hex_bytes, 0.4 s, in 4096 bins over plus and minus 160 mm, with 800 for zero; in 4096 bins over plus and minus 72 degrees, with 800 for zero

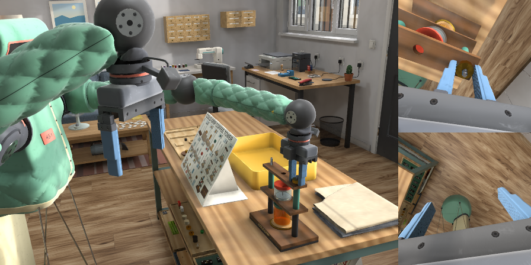R -110 223 564, 0 100 0, -45 0 -89, 110. L 278 513 1030, 0 100 0, 48 0 -88, 29. Base. Camera 742, -1 32 95, 100 5 0

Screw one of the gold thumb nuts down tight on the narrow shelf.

8008008008008008000008008008007FF802842A5F800800800
